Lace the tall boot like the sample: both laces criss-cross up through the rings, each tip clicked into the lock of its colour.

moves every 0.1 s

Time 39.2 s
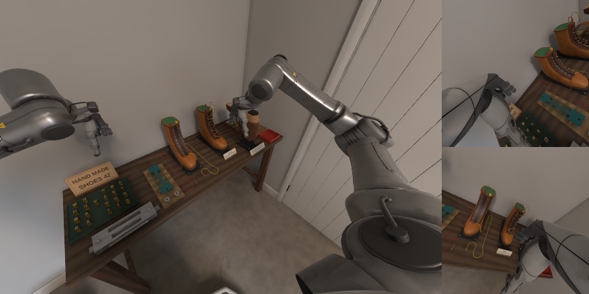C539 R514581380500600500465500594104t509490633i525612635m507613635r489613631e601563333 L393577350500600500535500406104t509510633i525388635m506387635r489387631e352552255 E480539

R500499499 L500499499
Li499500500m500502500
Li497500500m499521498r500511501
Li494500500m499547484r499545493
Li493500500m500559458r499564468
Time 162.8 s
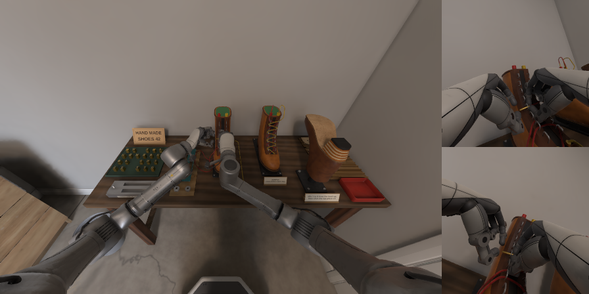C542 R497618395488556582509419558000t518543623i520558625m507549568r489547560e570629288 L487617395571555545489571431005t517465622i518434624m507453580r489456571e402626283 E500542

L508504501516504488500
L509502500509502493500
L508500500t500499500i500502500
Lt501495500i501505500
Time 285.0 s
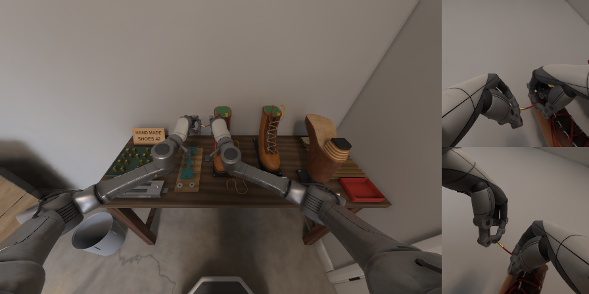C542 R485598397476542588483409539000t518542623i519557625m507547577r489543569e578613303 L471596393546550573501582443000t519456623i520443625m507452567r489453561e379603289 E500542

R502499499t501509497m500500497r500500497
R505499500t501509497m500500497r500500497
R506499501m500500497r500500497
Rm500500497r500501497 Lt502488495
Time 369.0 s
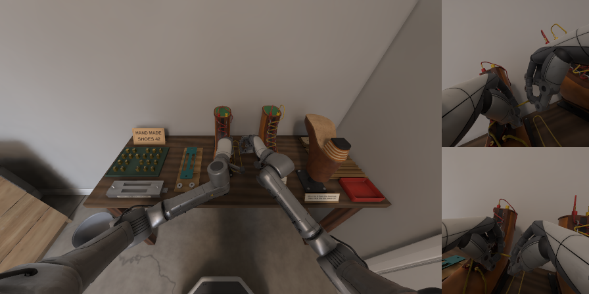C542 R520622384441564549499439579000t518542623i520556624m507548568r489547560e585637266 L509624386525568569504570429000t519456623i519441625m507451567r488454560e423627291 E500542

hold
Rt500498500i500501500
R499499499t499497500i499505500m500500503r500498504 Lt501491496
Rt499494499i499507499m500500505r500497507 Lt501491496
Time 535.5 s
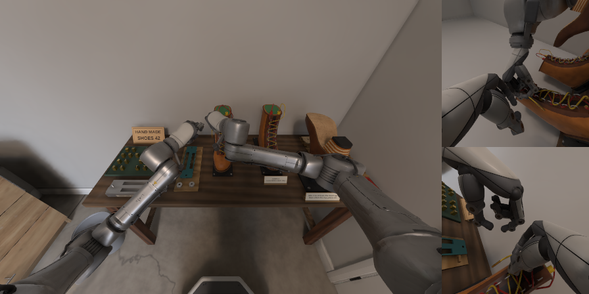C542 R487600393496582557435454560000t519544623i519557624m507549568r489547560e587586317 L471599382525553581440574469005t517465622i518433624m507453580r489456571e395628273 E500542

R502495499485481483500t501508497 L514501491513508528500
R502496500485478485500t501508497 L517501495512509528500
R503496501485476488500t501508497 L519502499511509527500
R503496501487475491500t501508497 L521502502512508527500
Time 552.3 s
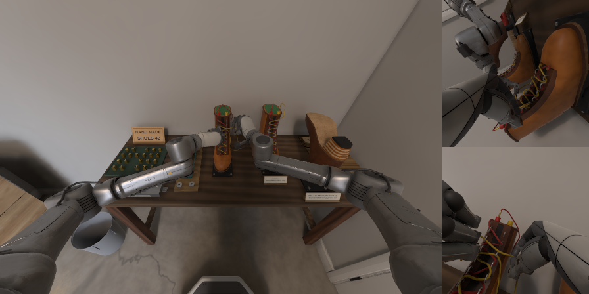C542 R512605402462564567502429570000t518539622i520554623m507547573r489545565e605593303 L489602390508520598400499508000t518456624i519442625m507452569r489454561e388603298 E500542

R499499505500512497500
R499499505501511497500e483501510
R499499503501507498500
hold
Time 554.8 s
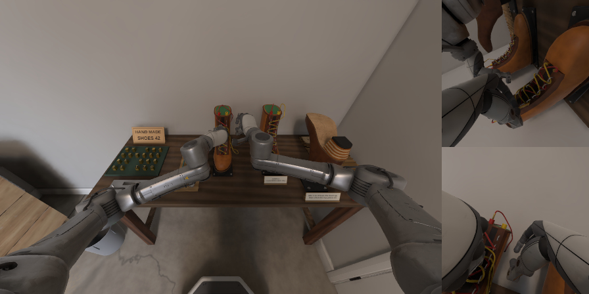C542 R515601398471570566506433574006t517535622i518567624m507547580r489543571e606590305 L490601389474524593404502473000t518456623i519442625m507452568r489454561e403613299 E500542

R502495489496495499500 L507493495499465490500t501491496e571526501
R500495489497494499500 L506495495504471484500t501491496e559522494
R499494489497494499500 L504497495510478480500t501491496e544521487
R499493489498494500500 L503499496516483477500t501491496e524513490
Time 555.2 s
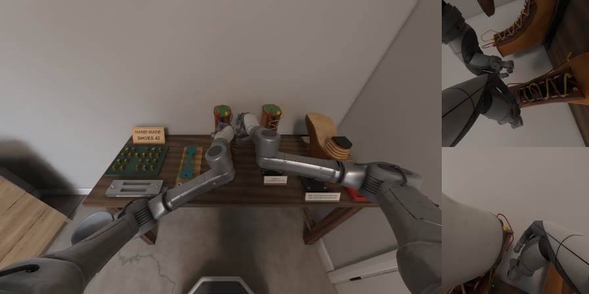C542 R515599393467573560499436577006t517535622i518567624m507547580r489543571e610586304 L491600387447529580424527440000t518456623i519442625m507451568r489454561e426623296 E500542

R500494491499494500500 L502499498522487474500t501491496r499500499e510507493
R500495495500493500500 L502499499525492471500t501491496
R501495498501492500500 L501499499526495469500t501492497m500501501r500500501e507508491
R502495499503491501500 L499498500524499466500t501492497
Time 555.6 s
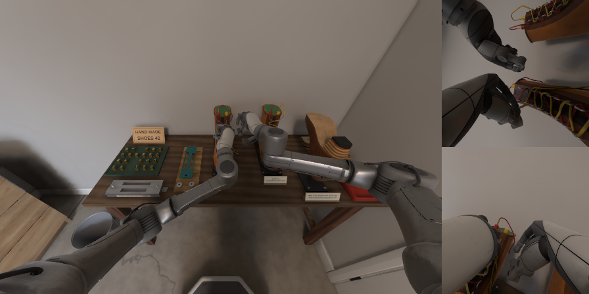C542 R516597391460573556491436576006t517535622i518567624m507547580r489543571e615583302 L492599387449523583454574451000t518456623i519442625m507452568r489454561e431627292 E500542

R503496499504491502500 L498496500521505463500t501492497m500501502
R503496499505490503500e507507490 L496494501518511461500t501492497r500501501
R501497498506490504500 L495492501517516459500t501492497e487499500
R500498499506491504500 L496493504514516464500t501492497m500500501
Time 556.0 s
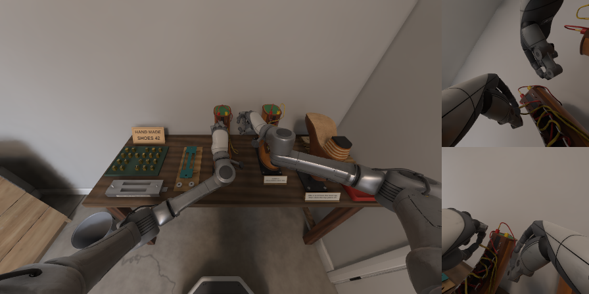C542 R516595391451567555484431570006t517535622i518567624m507547580r489543571e618585297 L492597388475523594494597475000t518456623i519442625m507452570r489455562e429628291 E500542

R498500501506492504500 L499495507510513473500t501492497r500500501
R497500502505495503500 L501496509507507483500t501492497
R496500503503498502500 L502498508503503492500t501492497
R495498502 L501498505t501492497
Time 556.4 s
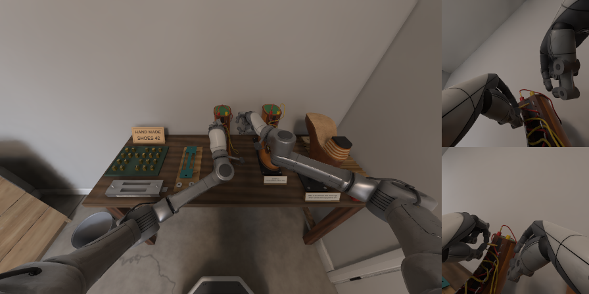C542 R515596392444561555482425564006t517535622i518567624m507547580r489543571e616594294 L493596392493517598519597485000t518456624i519442625m507452570r489455563e428626292 E500542

Lt501492497
Lt501492497
Lt501492497
Lt501492497
Lt501492497
Lt501492497
L498499499t501492497
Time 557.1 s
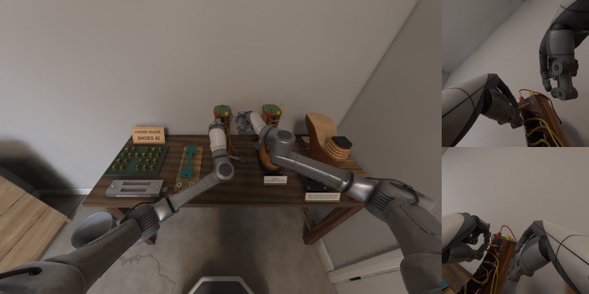C542 R515595393444561556482425564006t517535622i518567624m507547580r489543571e615594294 L493595393493517598519597484000t518456624i519442625m507452570r489455563e429626293 E500542

Lt501492497
L498499499t501492497
Lt501492497
Lt501492497
R498499499 L499499500t501492497
R497499500502499500500 L500501504t501492497
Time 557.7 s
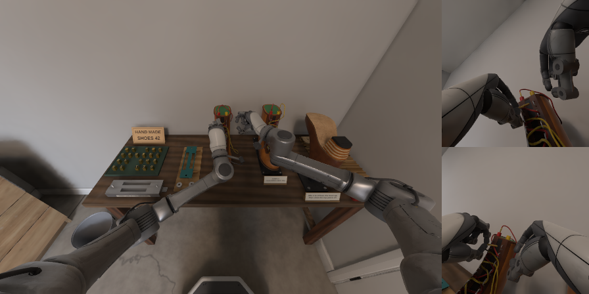C542 R515595393444561556482425564006t517535622i518567624m507547580r489543571e615594294 L493596393493517598519597484000t518456624i519442625m507452570r489455563e428626293 E500542

R497499502504499500500 L501501507501500500500t501492497
R497500503505499500500 L503500507501499501500t501492497
R497500504505499500500 L503499505t501492497
R496499503505498500500 L503498503500503500500t501492497
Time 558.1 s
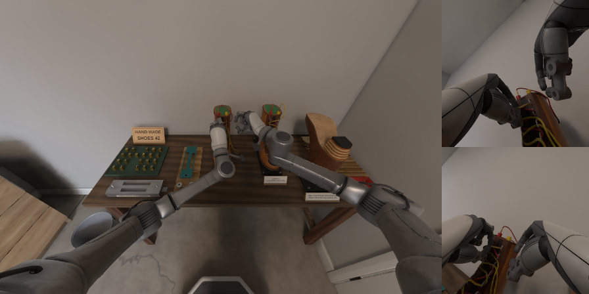C542 R514595395443557558481421559006t517535622i518567624m507547580r489543571e611601293 L494596396492516598518597486000t518456624i520442625m507452570r489455563e431625295 E500542

R496499502504498500500 L502498503501509499500
R496499502504499500500 L502499504503513500500
R497499503505499500500 L502499505506514502500
R497500504505499500500 L503499504506512502500
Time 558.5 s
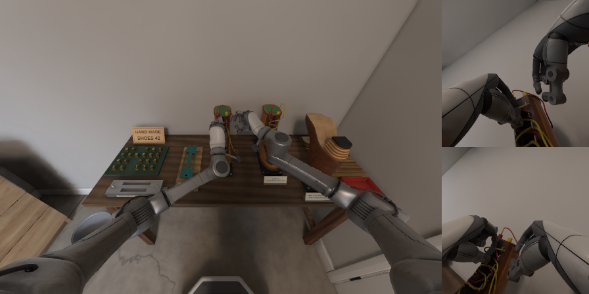C542 R513595396441554561480418553006t517535622i518567624m507547580r489543571e606607292 L496596398507512599515598487000t518456624i520442625m507452570r489455563e424622297 E500542

R497500504505498500500 L505498503505509501500
R497499503505498500500 L506499501503507501500
R498499502505499500500 L505498501502505501500
L503498500
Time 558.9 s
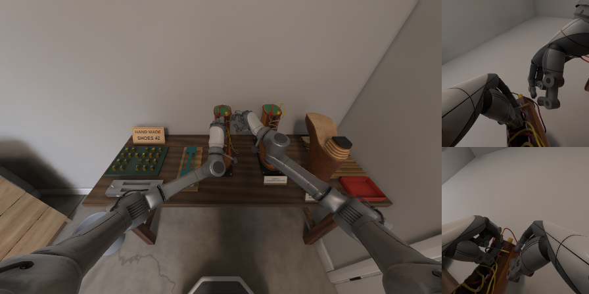C542 R512595398440549563478414547006t517535622i518567624m507547580r489543571e599614290 L499595399518507598512599491000t518456624i520442625m507452570r489455563e420618300 E500542

L501499499501501500500
R499499499 Lt501491496
Lm500499499r500500499
R499499499501500500500 L500499499t501492496
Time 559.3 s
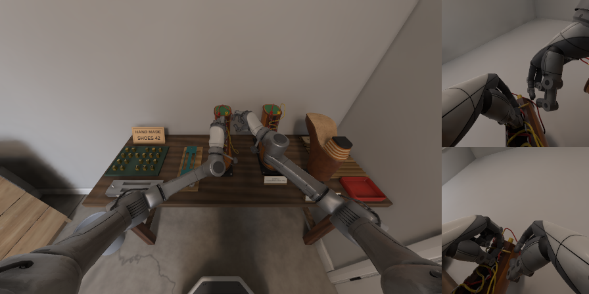C542 R512595398440549563479414546006t517535622i518567624m507547580r489543571e598616290 L499595399519506598512599492000t518456624i520442625m507452570r489455563e420618301 E500542

R498498499506499500500 Lt501491496r500499499
R496498500513497500500 Lt501491496m500500499r500499499
R494499502520496501500 Lt501491496i501508496r500499499
R492500503524496501500 Lm500500499r500500499
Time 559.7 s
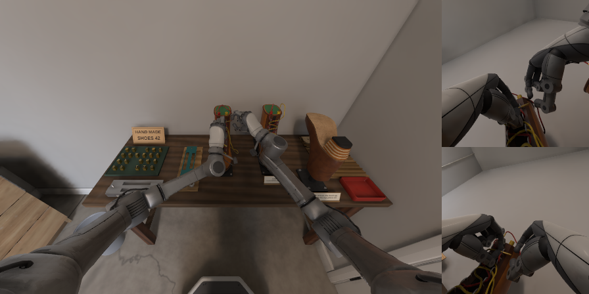C542 R510594399437537568477407529006t517535622i518567624m507547580r489543571e581627285 L499595399519506598512599492000t518456623i519443624m507452569r489454561e420617301 E500542

R491501503520497501500 Lm500500499r500500499
R491501502513498501500 Lt501492497i501507497
R493499501507499501500 Lt501492497m500500501r500500501
R495499500t500502500i500498500 Lt501492497m500500502r500501502
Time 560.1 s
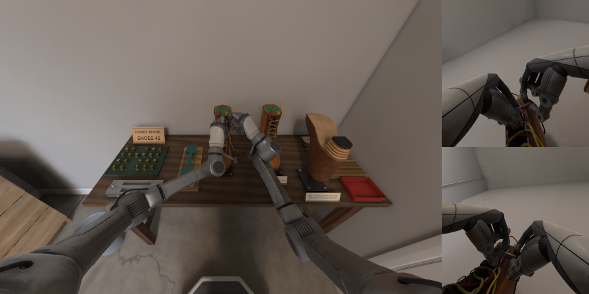C542 R507595401434521573478403508005t517535622i518566624m507547580r489543571e563632284 L499595399519506598512599492000t518456623i519443625m507452568r489454561e421618300 E500542

R497499499t501505500i501495500 Lt501492497
Lt501492497
R498500500t501505500i501495500
Rt501505500i500496500
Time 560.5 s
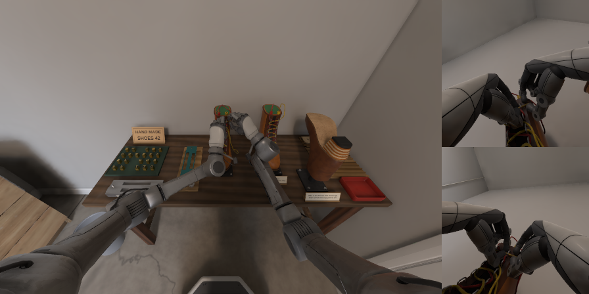C542 R506594401434520573478403507000t518540622i519562623m507547580r489543571e562632284 L499595400519506598512599492000t518456624i519442625m507452570r489455563e420618301 E500542

Rt501505500i500496500 Lm500500501
Rt501505500i500496500
Rt500501500i500501500
Rt500504498i500497498m500500499r500500499
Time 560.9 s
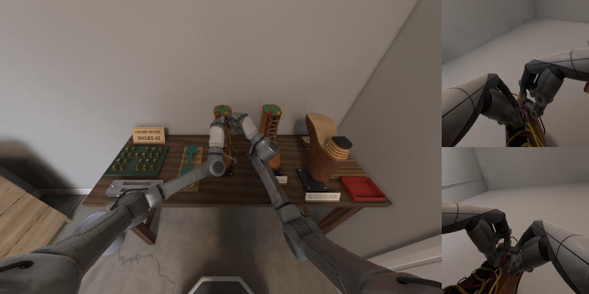C542 R506595401434520573478403508000t519544623i519559623m507547580r489543571e562632285 L499595400519506598512599492000t518456624i519442625m507452570r489455563e420618301 E500542

Rt500504498i500497498m500500497r500500498
Ri501496498r500500497
Rt500504499m500500497r500500497
Rm500500497r500501497
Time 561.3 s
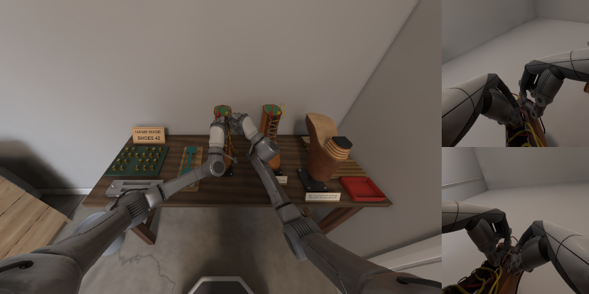C542 R506595401434521573478403508000t519544622i520558623m507547577r489543569e562632285 L499595399519506598512599492000t518456624i519442625m507452570r489455563e421618301 E500542

Ri500496499
hold
Lt501492497
Lt501496497i501503497m500500502r500501502
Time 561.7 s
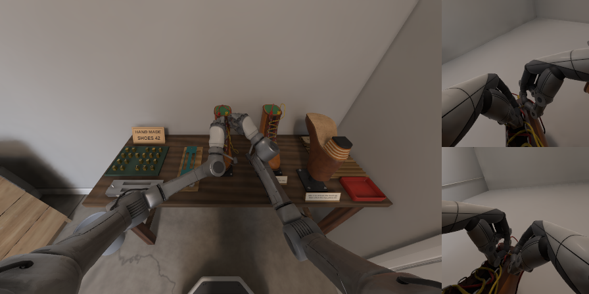C542 R506595401434521573478403508000t519544622i519558623m507547575r489544566e563632285 L499595399519506598512599492000t518456624i519442625m507452570r489455563e421618301 E500542

Lt500503499i500497499r500501506
Lt499508499i499492499m500502506r500501506
Lt499509500i499492500m500500504r500501506
Lt499508500r500501504
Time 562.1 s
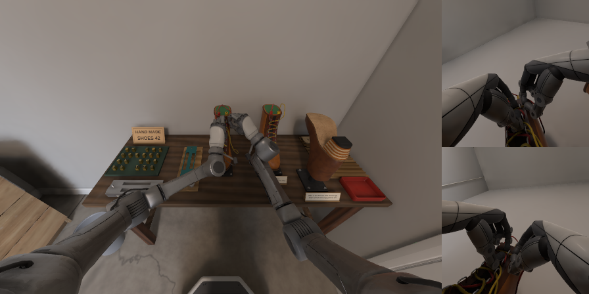C542 R506595401434521573478403508000t519545622i519558623m507547575r489544566e562632285 L500595399519506598512599492001t517462623i519436624m507453575r489456569e421618301 E500542

Rt500506498i501495498m500501499r500500499 Lt500503500m500500502
Rm500501497r500501497 Lm499500502
Rm500500497 Lt500499500m499500502
R501499499m500500497r500501497 L499499497m500500502
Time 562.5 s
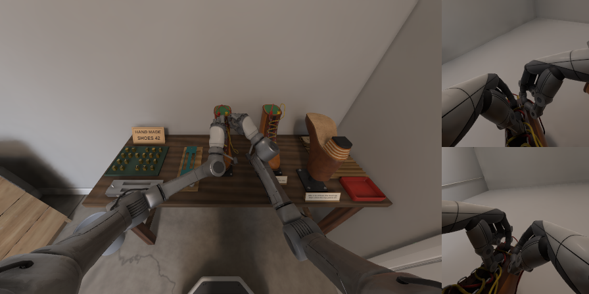C542 R506595401434521573478403508000t519545622i520558623m507548572r489545564e562632285 L499595399519506598512599492006t517465623i518433624m507453577r489457571e420618301 E500542

R502499499m500501497r500501498 L499499494m500500502
R506498498497502500500m500501498r500501498 L499499490m500500502
R511498497493504501500 L500498487499500501500
R516498495488507503500 L503497486496502503500m500500501
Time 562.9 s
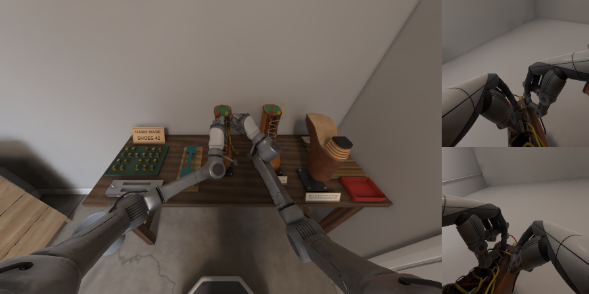C542 R508595400436524573479403513000t519545623i520558624m507548570r489546562e566632283 L499595396518507598512599491006t517465623i518433624m507453579r489457571e419619298 E500542

R519498493484510504500 L507495487492505505500
R521498490483511504500t500505497m500500499 L510494491486508509500e488498498
R521497488483511504500t500507497i501493497r500500499 L514492494482510512500e488493503
R521497488483511505500t501508496i502492495 L516492497483510512500
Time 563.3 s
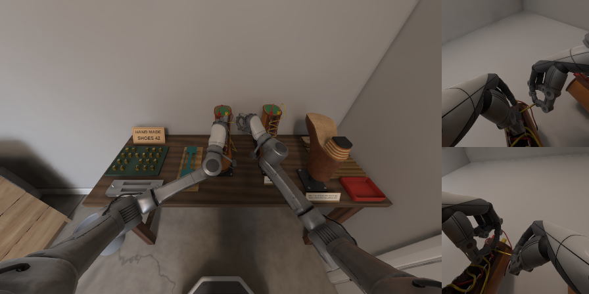C542 R516595398445537575487408536000t519545623i519558624m507548569r489546561e586629280 L503595393525524594501597475006t517465623i518433624m507453580r489457571e415619297 E500542

R521498489484510504500t501509496i502491495m500500499e565459509 L516494499487508509500
R517499491488508503500t501510495i502490494e546465509 L512496500493504505500
R512499494492505501500t501511495i501489494e527476506 L508497500497501502500
R505499496496502500500t501511495e511488503 L503499500
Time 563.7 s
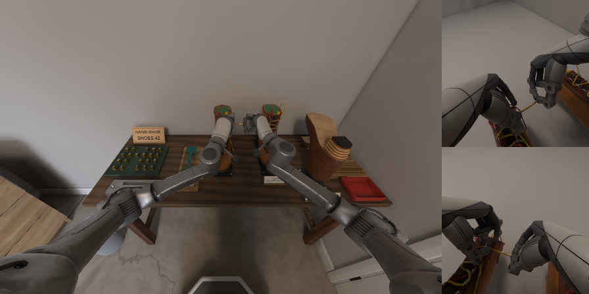C542 R524595394452550572499417556000t519545623i520558624m507548568r489546560e607615283 L509593392530542586487591460006t517465623i518433624m507453580r489457571e415616301 E500542

Rt501510496i502490495 L500499500500500500500
Rt501508496i502491495 L499499499
R500499499500500500500t501510495i502490494
Rt501511495i501489494
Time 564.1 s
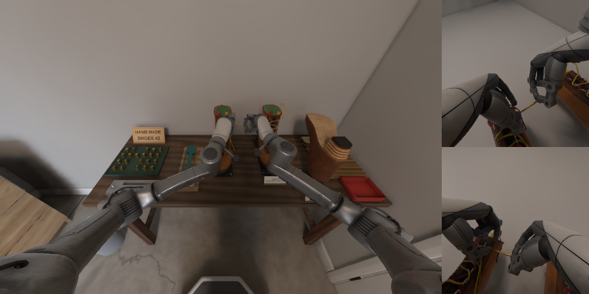C542 R525596393452551572499418557000t519545623i520558624m507548568r489546560e608614283 L509594392530542586487591460006t517465623i518433624m507453580r489457571e415616301 E500542

Rt501511495i502489493
Rt501511495 L500499499
Rt501511495
hold
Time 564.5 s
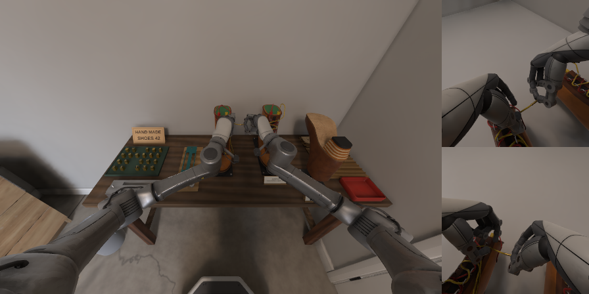C542 R525596393453551572499418557000t519545623i521558624m507548568r489546560e608614283 L510594393530542586487591460006t517465623i518433624m507453580r489457571e415616301 E500542

hold
hold
hold
hold
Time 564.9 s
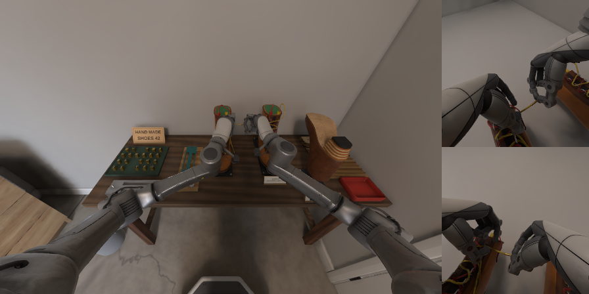C542 R525596393453551572499418557000t519545623i521558624m507548568r489546560e608614283 L510594393530542586487591460006t517465623i518433624m507453580r489457571e415616301 E500542

hold
hold
hold
hold
